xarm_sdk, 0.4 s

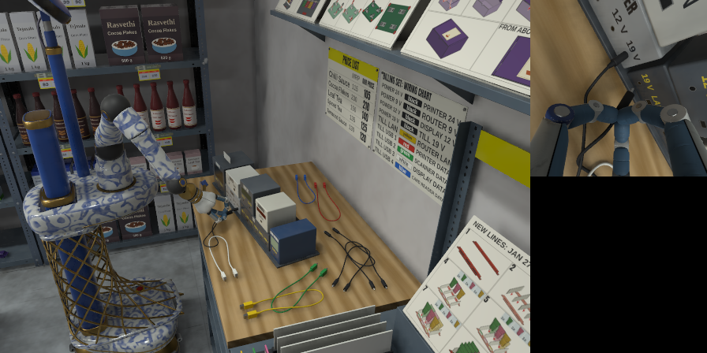R 416 -346 902, 69 4 -72, 41 -85 35, 1, tips 0 -9 133, 5 3 131, -6 8 133. Base. Camera -1 -1678 1790, 36 81 -46, 91 -41 -2
arm.set_servo_cartesian([415.9, -346.3, 901.8, 154.4, -36.7, 41.7])
arm.set_gripper_position(4)
arm.move_thumb(0.0, -8.7, 133.0)
arm.move_index(5.3, 3.0, 131.3)
arm.move_middle(-6.4, 8.1, 133.5)
base.move(0.0, 0.0, 0.0)

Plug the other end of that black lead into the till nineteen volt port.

arm.set_servo_cartesian([428.5, -347.8, 882.7, 154.2, -36.5, 39.7])
arm.set_gripper_position(0)
arm.move_thumb(0.0, -0.7, 128.0)
arm.move_index(-1.8, -1.0, 126.3)
arm.move_middle(1.6, -0.9, 125.5)
base.move(0.1, 0.0, 0.0)
